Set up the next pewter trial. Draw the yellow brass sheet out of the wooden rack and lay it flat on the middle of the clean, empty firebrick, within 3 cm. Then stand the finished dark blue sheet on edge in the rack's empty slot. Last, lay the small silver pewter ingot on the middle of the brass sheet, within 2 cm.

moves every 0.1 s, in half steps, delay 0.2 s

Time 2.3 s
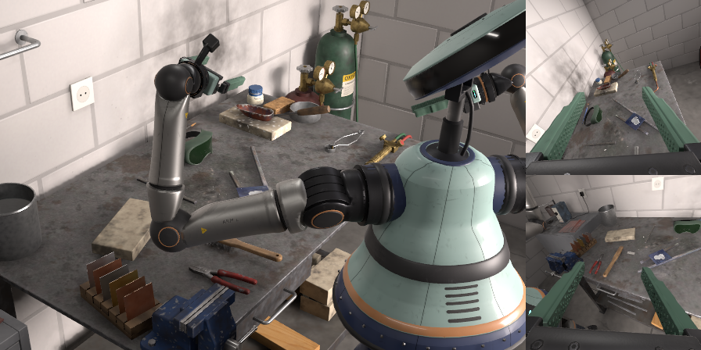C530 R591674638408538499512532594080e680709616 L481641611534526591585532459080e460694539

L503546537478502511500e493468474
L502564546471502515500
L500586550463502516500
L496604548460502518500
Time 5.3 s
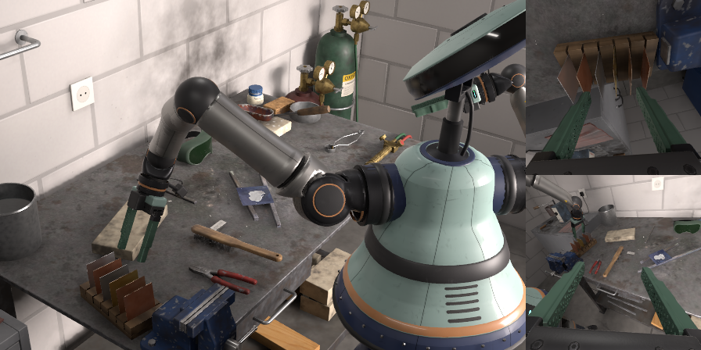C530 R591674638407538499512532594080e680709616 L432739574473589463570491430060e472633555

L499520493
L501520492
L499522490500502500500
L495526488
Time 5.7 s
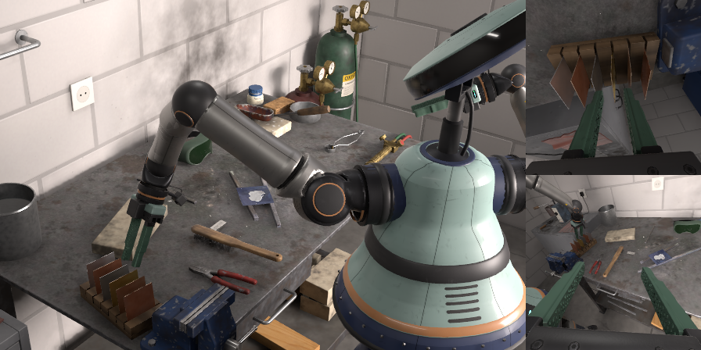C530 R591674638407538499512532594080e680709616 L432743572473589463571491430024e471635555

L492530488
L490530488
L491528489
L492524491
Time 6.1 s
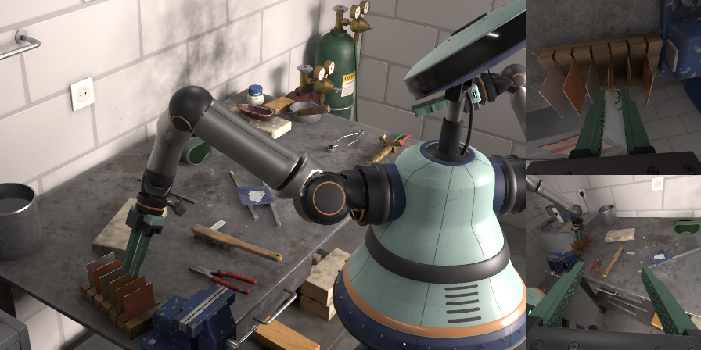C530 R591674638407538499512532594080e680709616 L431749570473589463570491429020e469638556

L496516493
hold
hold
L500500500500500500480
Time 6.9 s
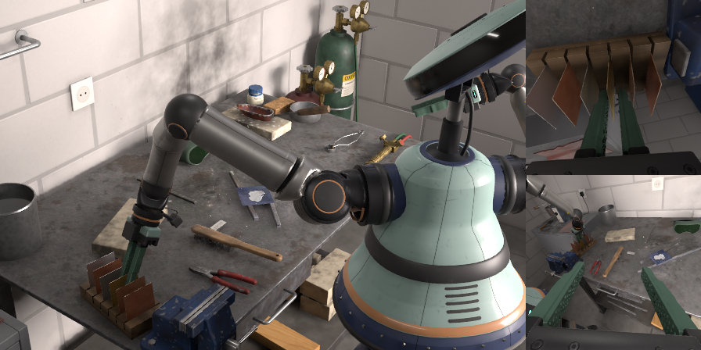C530 R591674638407538499512532594080e680709616 L429754568473589463570491429008e467642556

L500486500
L498470501
L497456503
L497444503
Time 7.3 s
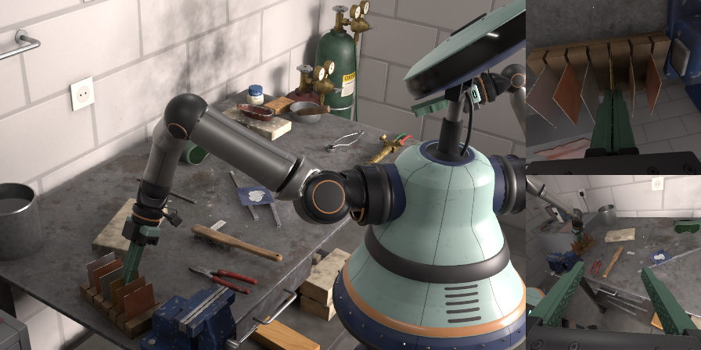C530 R591674638408538499512532594080e680709616 L429753568473589463570491429000e467641555

L495426504
L495412504498500501500e530450480
L495412504e526456475
L497420503e514474461
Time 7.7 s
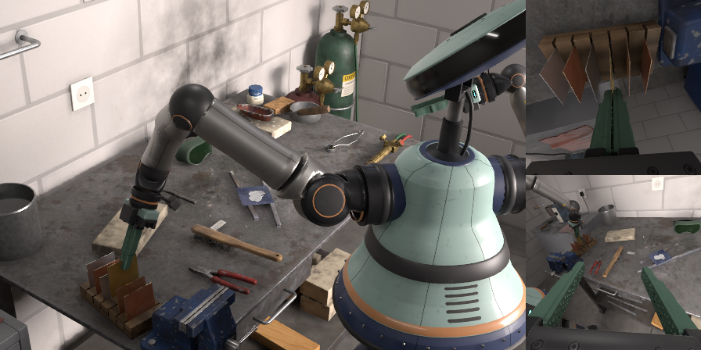C530 R591674638407538499512532594080e680709616 L428741569473589463570492429000e471634551

L496442501e508486467
L496462501
L498480501
hold
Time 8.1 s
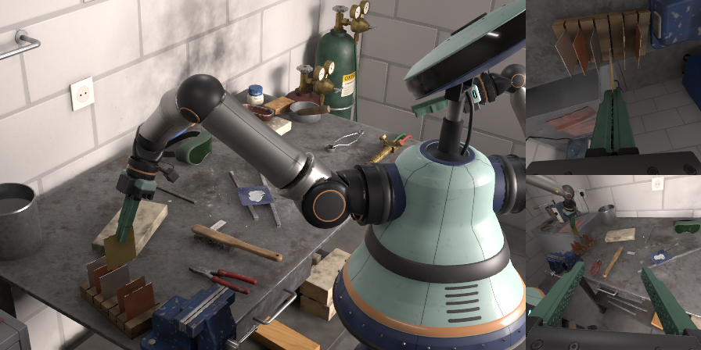C530 R591674638407538499512531594080e680709616 L428724569473589463570492429000e475627544

L500500500
hold
L500500503503498500500
L503502513510496499500
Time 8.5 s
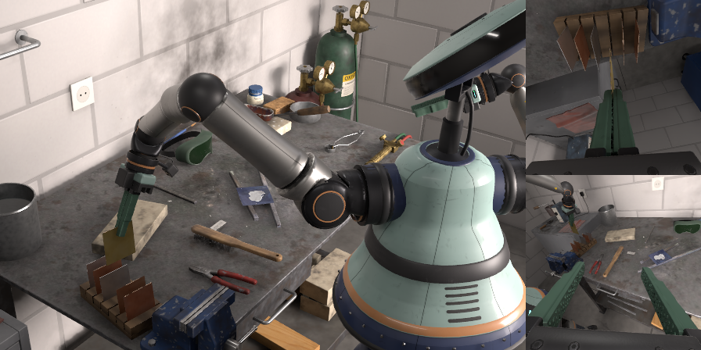C530 R591674638407538499512532594080e680709616 L427722570473589463570491429000e475626543

L508506525518492500500
L512510542530484498500
L517514557541478496500
L518522564547474494500
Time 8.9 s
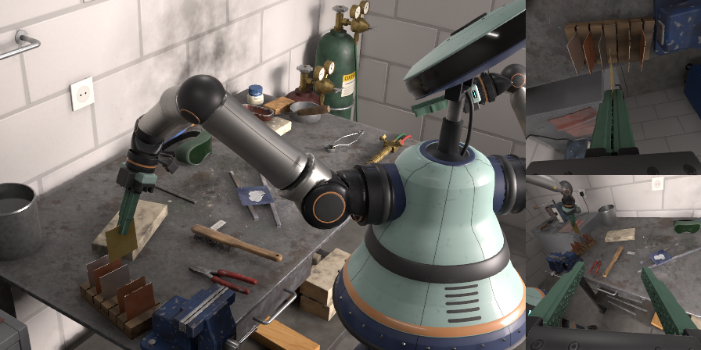C530 R591674638407538499512532594080e680709616 L429723574475592470573498432000e475626542

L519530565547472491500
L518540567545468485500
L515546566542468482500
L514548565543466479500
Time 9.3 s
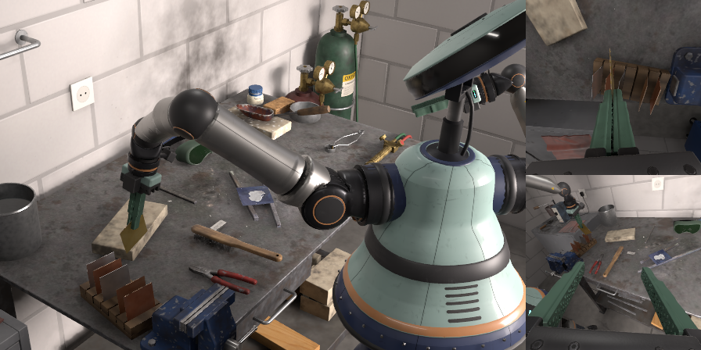C530 R591674638407538499512532594080e680709616 L433728587484599499586514450000e472630535

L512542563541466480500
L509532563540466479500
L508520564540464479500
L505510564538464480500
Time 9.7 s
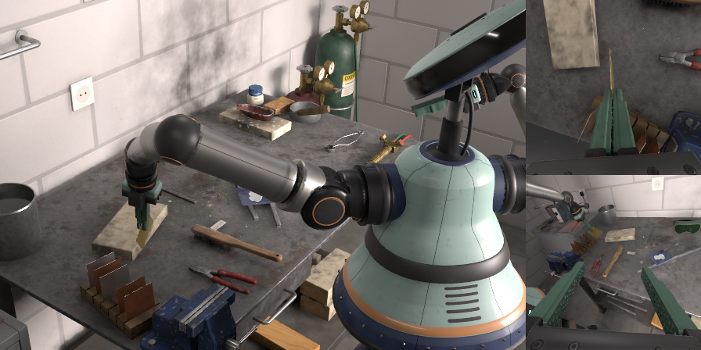C530 R591674638407538499512532594080e680709616 L436738601495596526597510478000e466641531

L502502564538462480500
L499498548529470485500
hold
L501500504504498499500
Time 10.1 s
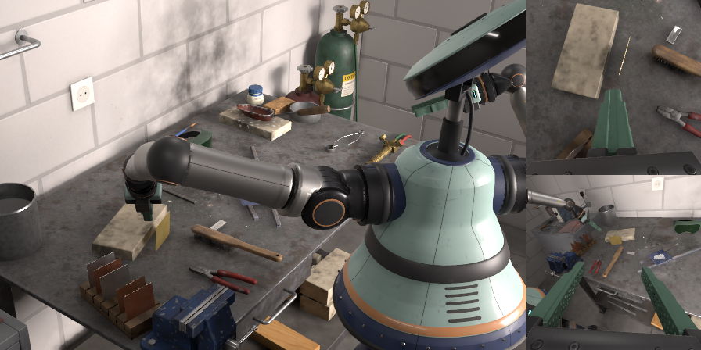C530 R591674638407538499512532594080e680709616 L437740615499586551600497508000e462650529

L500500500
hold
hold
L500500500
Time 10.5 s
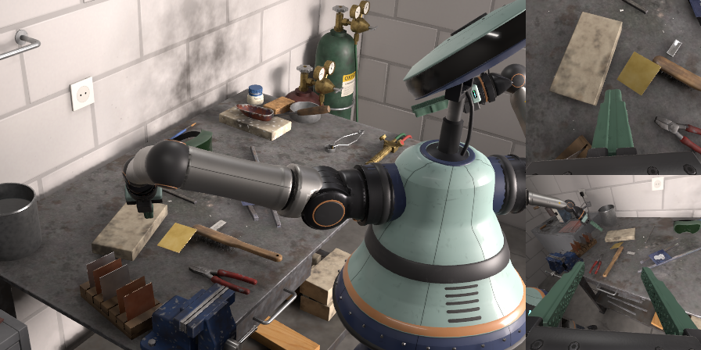C530 R591674638407538499512532594080e680709616 L437740617498584554599495510000e462652528

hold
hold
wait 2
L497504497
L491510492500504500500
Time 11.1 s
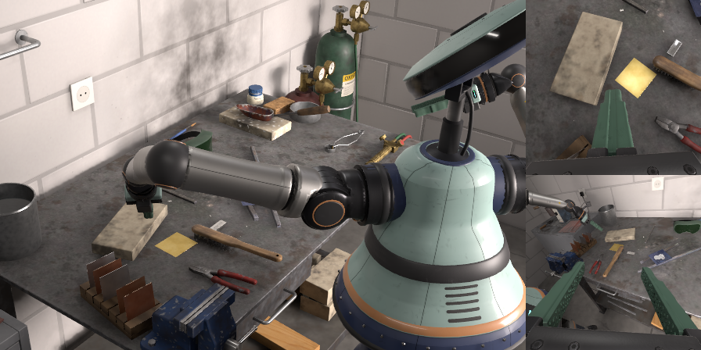C530 R591674638407538499512532594080e680709616 L437740617498584554599495510000e462652528

L485518489498506501500e494530490
L484526487498508501500e493540485
L487534488497512500500e491546492
L492542491496518501500e490554498
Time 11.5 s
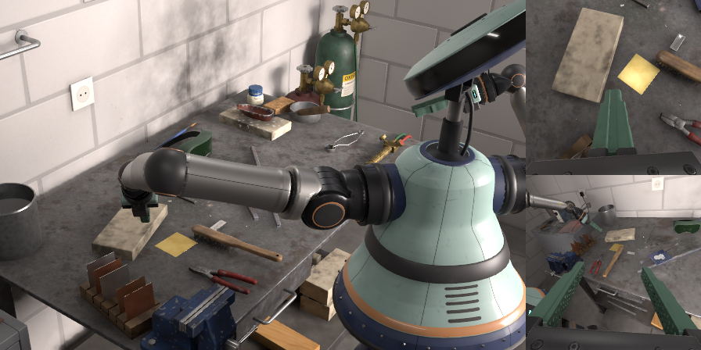C530 R591674638407538499512532594080e680709616 L434743615500584554600496507000e461655527

L500550497496522501500e491560502
L508554503496526501500e491562511
L516552513496530501500e493558522
L524550522496532501500e496560532
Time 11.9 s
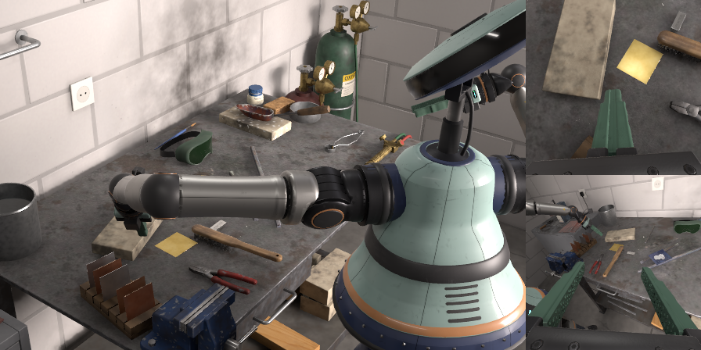C530 R591674638407538499512532594080e680709616 L434752614507586551600496492000e459667526

L530546529494536502500e495556541
L533538535494538502500e499544548
L532524541497536505500e499532554
L530518538497534505500e502526548
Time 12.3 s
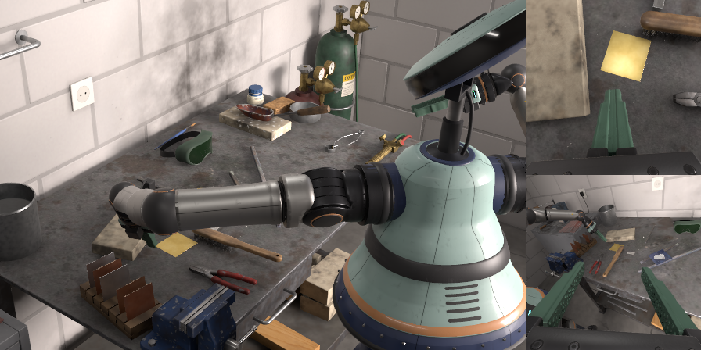C530 R591674638408538499512532594080e680709616 L439762619519587545594496467000e458680532

L526512533497530505500e504518544
L519506528497526505500e504512539
L514500522498520504500e504506529
L509498513500512503500
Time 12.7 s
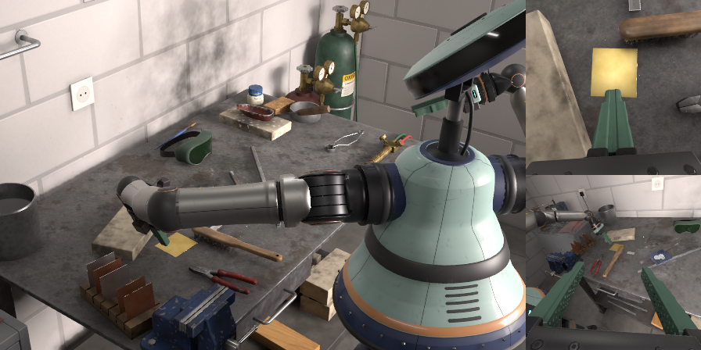C530 R591674638408538499512532594080e680709616 L446766627526589537583499445000e459685543

L502500506
L501502502500502500500
hold
hold
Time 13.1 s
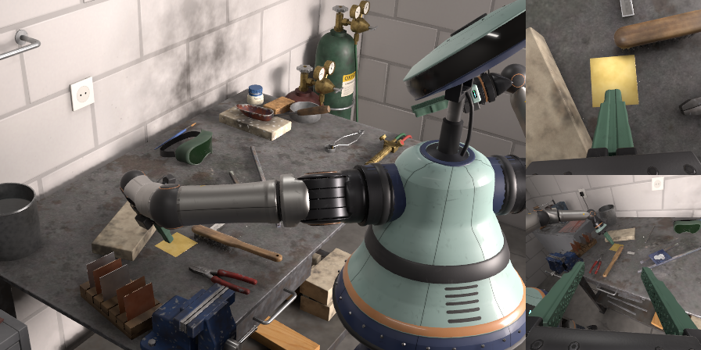C530 R591674638408538499512532594080e680709616 L447766629527590535579500438000e459686548

L500500500500500500510
L500502500500500500507
L501506502500500500507
L501508502
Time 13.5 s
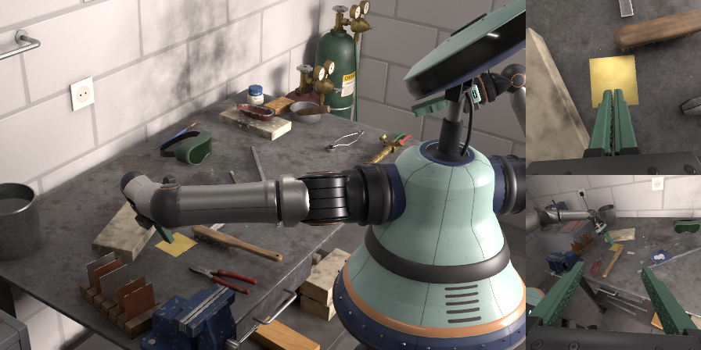C530 R591674638407538499512532594080e680709616 L447766629528590534578500438005e459687548

L501510502500500500507
L501510502
L503510503
L503510503
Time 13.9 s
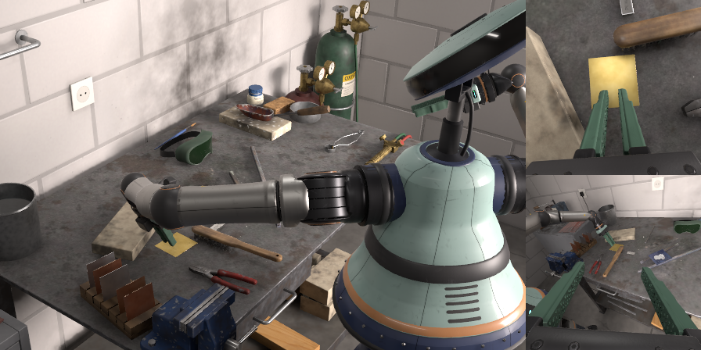C530 R591674638407538499512532594080e680709616 L448768630528590534578500438013e459687549

L501510502
L500510500500500503500
L500510500500500503503
L500510500500500500500
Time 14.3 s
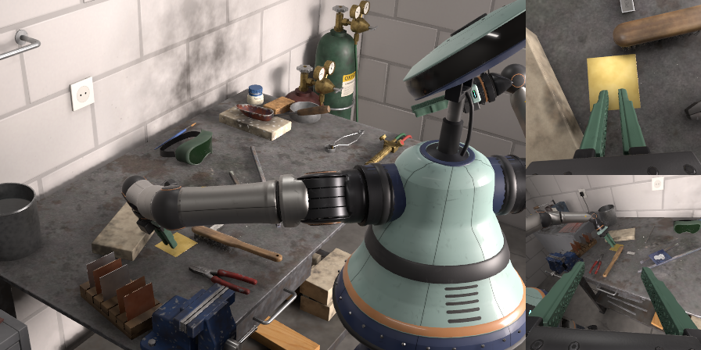C530 R591674638407538499512532594080e680709616 L448770630527590534578500438013e460688550

L500512500
L500500500
hold
hold
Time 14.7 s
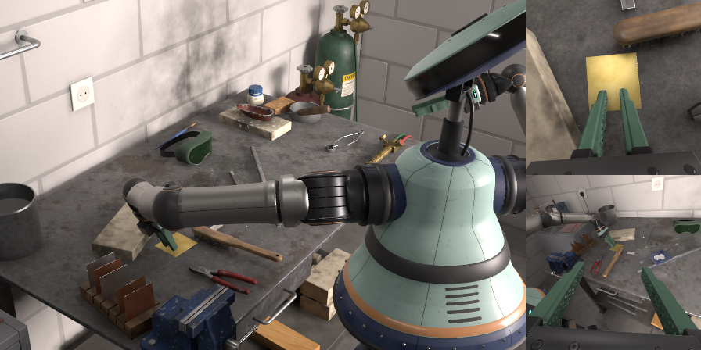C530 R591674638407538499512531594080e680709616 L448771630527590535578500438016e460689550

hold
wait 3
L505502496
L511502491500498500500
L518504484500494500500
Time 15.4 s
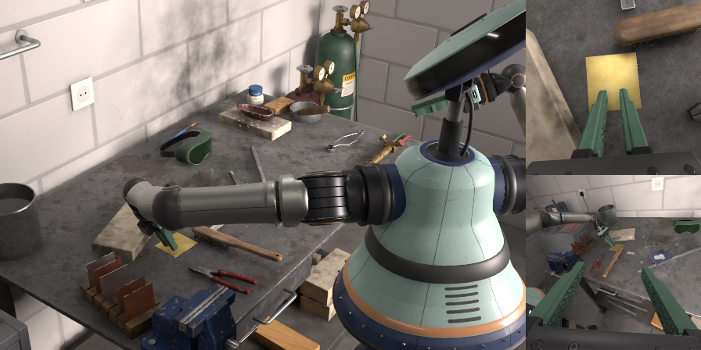C530 R591674638407538499512532594080e680709616 L448771630527590534578500438016e460689550

L526504481500492500500
L530504477500492500500
L531504478499490498500
L531504478499490498500
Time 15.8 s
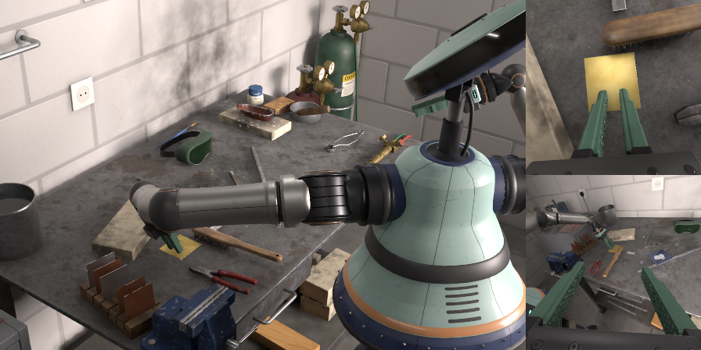C530 R591674638407538499512532594080e680709616 L452771627525590536581501442016e459687545

L533506480500490500500
L533506480500490500500
L534506478499490498500
L533506477499490498500
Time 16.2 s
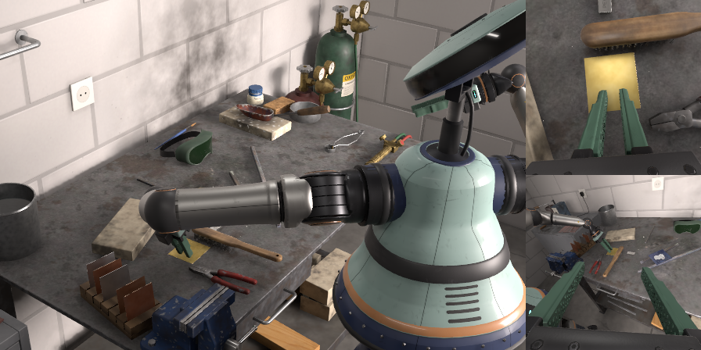C530 R591674638407538499512532594080e680709616 L459771622522590538585501448016e458683539

L533506480499490498500
L530506482497490500500
L522506486498492501500
L513506491500496500500
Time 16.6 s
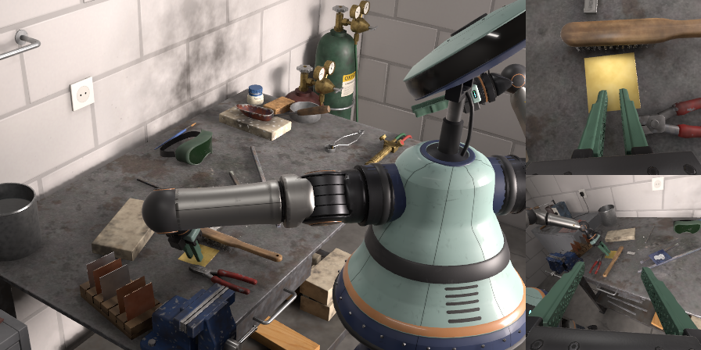C530 R591674638407538499512532594080e680709616 L466771618520590539589500455016e458680534

hold
hold
hold
L505506496
L510506494497498500500
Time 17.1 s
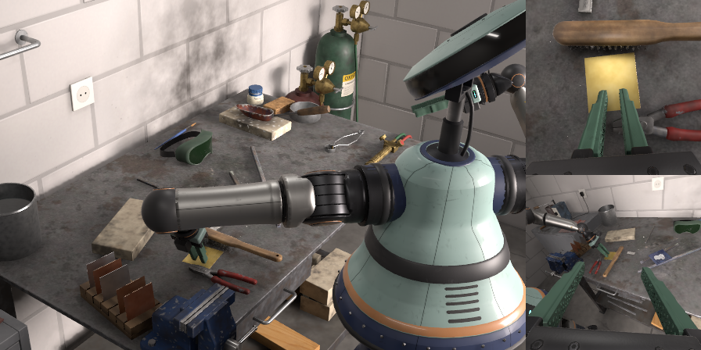C530 R591674638407538499512532594080e680709616 L468771617518590540591501458016e458679532

L515506490497496500500
L518504487499496498500
L522506486500494500500
L524506488500492500500
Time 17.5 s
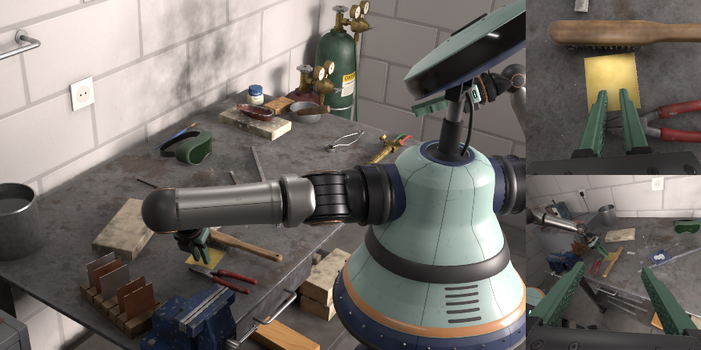C530 R591674638407538499512532594080e680709616 L470771616517590540591500459016e458678531

L525506489499490498500
L523506490497488500500
L525506489497490500500
L526504491500492500500
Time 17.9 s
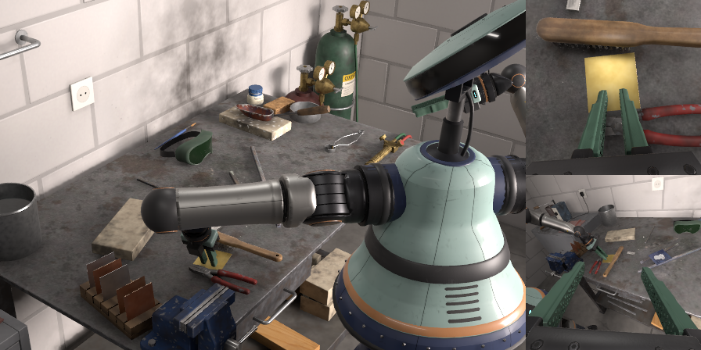C530 R591674638407538499512532594080e680709616 L475771613515590542594500466016e458677530

L525504492500494500500
L525506492
L525506492499498498500
L525504492
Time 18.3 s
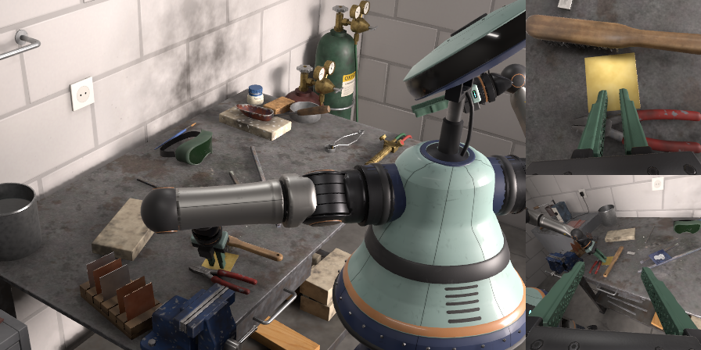C530 R591674638407538499512532594080e680709616 L480771612512590542596501471016e458676529

L522506492
L522506492
L525506492
L523506493
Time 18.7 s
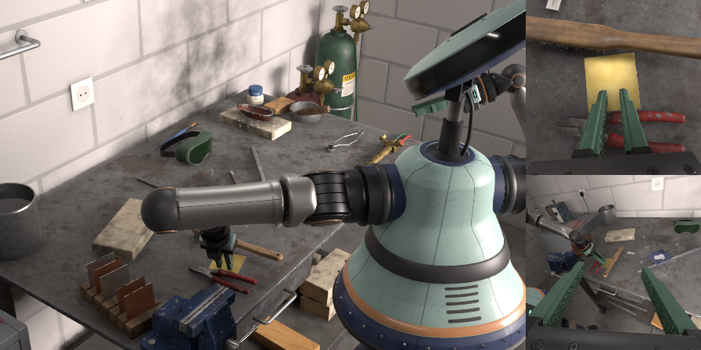C530 R591674638407538499512532594080e680709616 L484771610512590542596500472016e458676529

L523506493
L523506493
L526506493
L526506493498502501500
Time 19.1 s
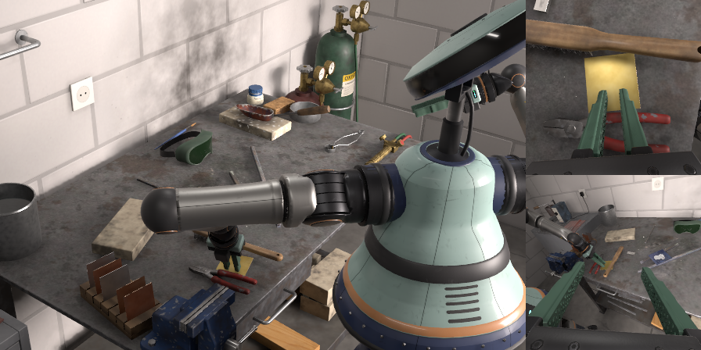C530 R591674638407538499512532594080e680709616 L489771609512590542596500472016e458677529

L530506495498504501500
L533506498499506498500
L535506501499508498500
L537504503498508501500
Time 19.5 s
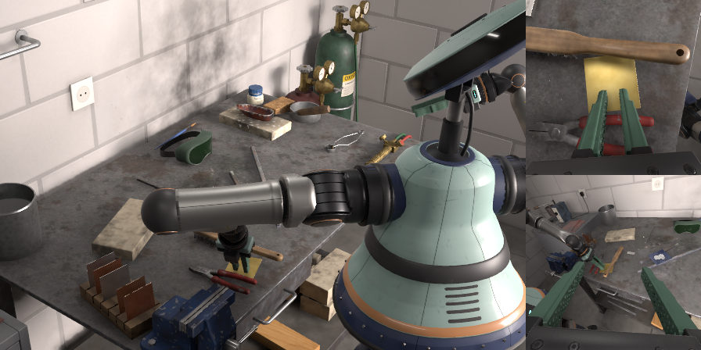C530 R591674638407538499512532594080e680709616 L495771608513590542595501470016e458678530

L538506504498510501500
L534506505499510498500
L531504505499510498500
L526504506500510500500
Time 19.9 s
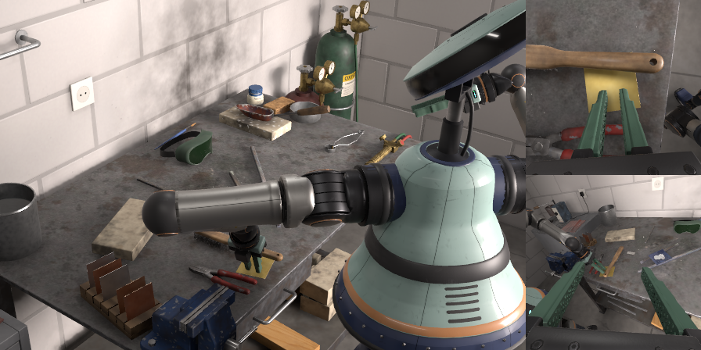C530 R591674638407538499512532594080e680709616 L503771609515590541593501463016e458680532

L522504507500508500500
L517504504500506500500
L510504502500504500500
hold
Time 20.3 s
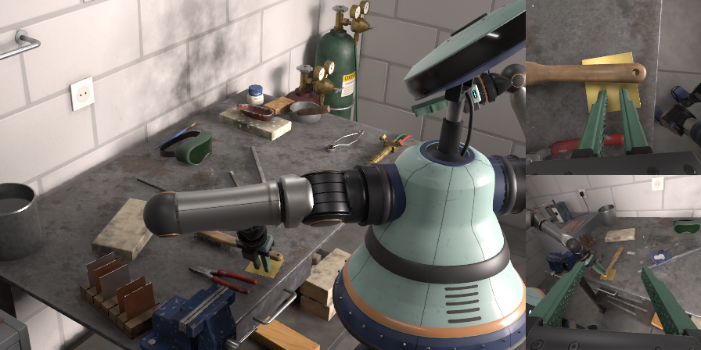C530 R591674638407538499512532594080e680709616 L508771610518590540591500458016e458683535

hold
L497484497496500501500
L496466495491500502500
L497440503487502506500
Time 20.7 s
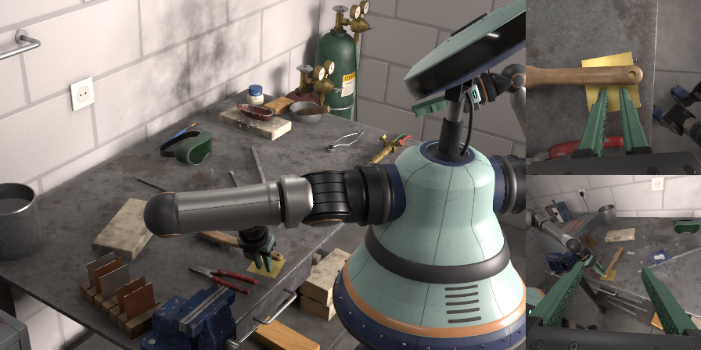C530 R591674638407538499512532594080e680709616 L508771609519590539590500457016e458683536

L501426510481504508500
L515448532475504511500
L526478554472502513500
L529496562471500515500
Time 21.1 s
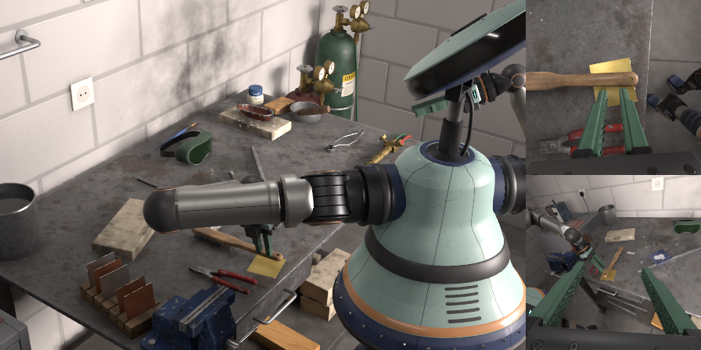C530 R591674638407538499512531594080e680709616 L508758611514595529589500455016e458681537

L526508552475500511500
L516524528485500507500
L504540507
L499548498498500501500
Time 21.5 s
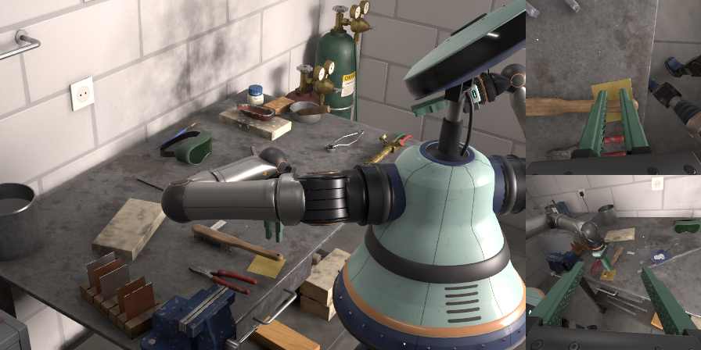C530 R591674638408538499512532594080e680709616 L514758622506599509589499454016e463691561

L499546498
L499542498498500501500
L499534498
L499520498e501498504
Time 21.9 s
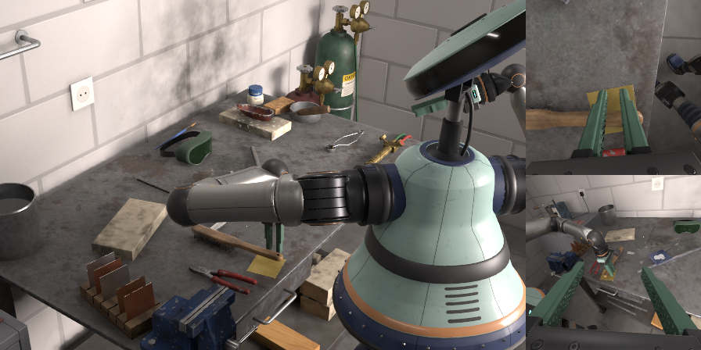C530 R591674638407538499512532594080e680709616 L514767622505600507589499454016e465696564

Le498494501
hold
hold
L500500500
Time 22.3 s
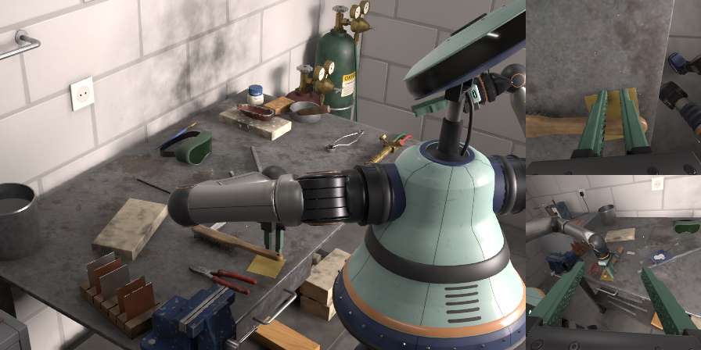C530 R591674638407538499512532594080e680709616 L514771622504600507589499454016e466696565

L500502500
L500504500
L500506500
L501504502
L508504509
L516504518502498499500
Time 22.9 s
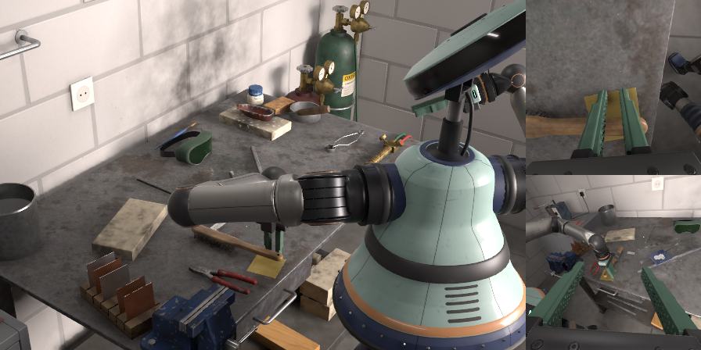C530 R591674638407538499512532594080e680709616 L514772622504600507589499454016e466697564

L523504527506496498500
L530502532510494497500
L536502535513492494500
L536500535515492493500
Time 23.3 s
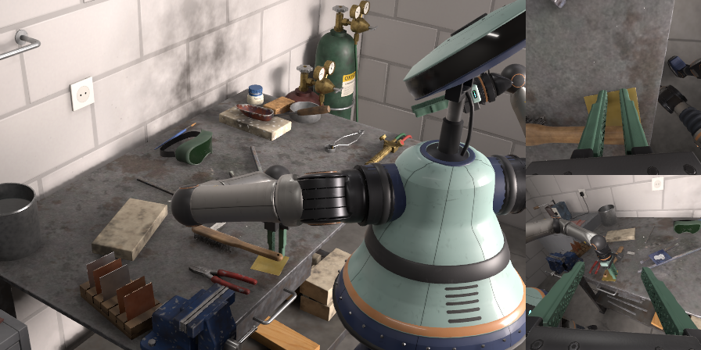C530 R591674638407538499512532594080e680709616 L517772625505599509590500456016e467698567

L534500534516494494500
L537498534518492493500
L536498532518492493500
L536496532516492494500
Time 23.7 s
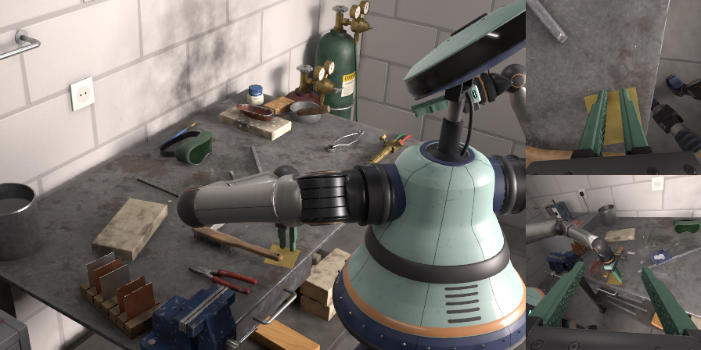C530 R591674638408538499512532594080e680709616 L524771633508598519592500460016e470701570

L537498534516492494500
L536500532516492494500
L536502532516492494500
L534502534517492496500
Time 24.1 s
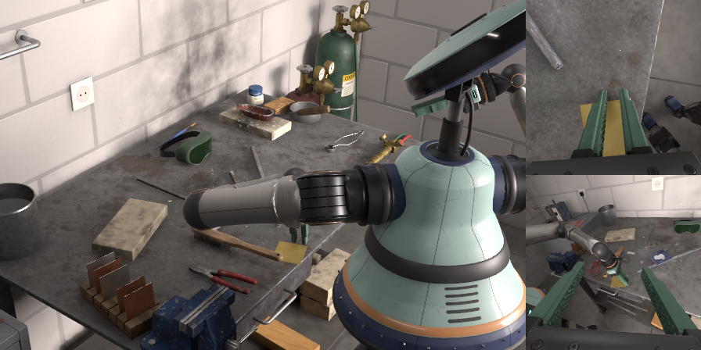C530 R591674638408538499512532594080e680709616 L532771640511594532594500466016e473704573

L534504537517494496500
L534504537517494496500
L534502537515494495500
L534498534510494497500
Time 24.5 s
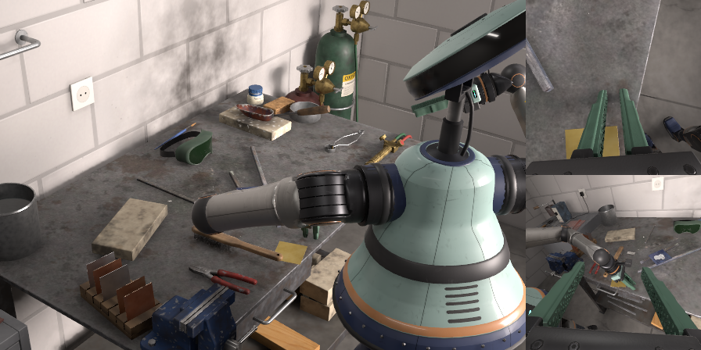C530 R591674638408538499512531594080e680709616 L540771647513589544596500472016e477709575

L525494526
L518494521503498500500
L509496511
hold
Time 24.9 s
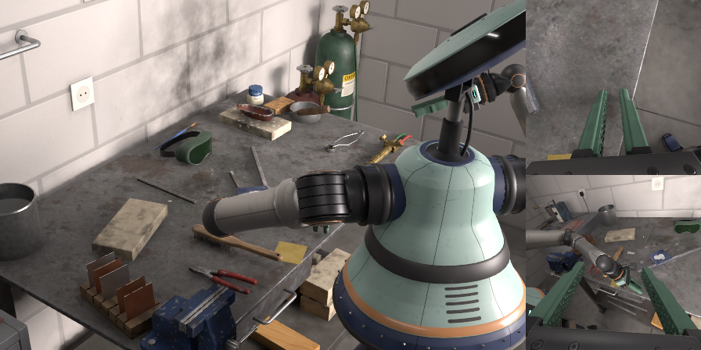C530 R591674638408538499512532594080e680709616 L547770654513585551597500475016e482712579

hold
hold
L489486491500506500500
L480474480502514499500
